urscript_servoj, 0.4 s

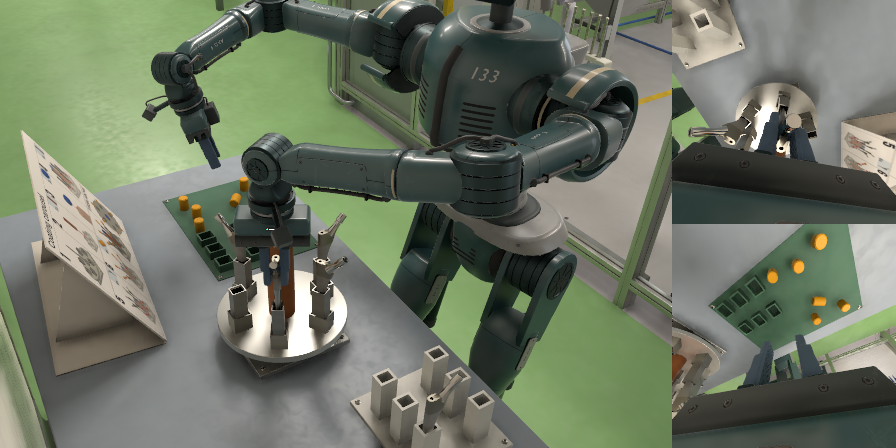R joints 98 74 -105 95 -76 94 -133, 387 -404 183, -26 14 -96, -45 -89 -1, 32. L joints 99 13 -102 77 -80 83 -64, 510 25 207, 0 1 -100, 81 -59 -1, 16. Torso joints 456. Base. Camera 945 751 895, -50 -65 -57, -80 60 1
servoj([1.7134, 1.2837, -1.8371, 1.6585, -1.3185, 1.6350, -2.3176]) # right
rq_move(180) # right
servoj([1.7207, 0.2189, -1.7831, 1.3377, -1.3941, 1.4431, -1.1127]) # left
rq_move(219) # left
set_torso([0.456])
set_base([0.000, 0.000, 0.0000])

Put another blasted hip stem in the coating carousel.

servoj([1.7129, 1.2845, -1.8374, 1.6594, -1.3189, 1.6339, -2.3177]) # right
servoj([1.6695, 0.2104, -1.8336, 1.3353, -1.4280, 1.3685, -1.1061]) # left
rq_move(255) # left
set_base([0.000, 0.000, -0.0001])
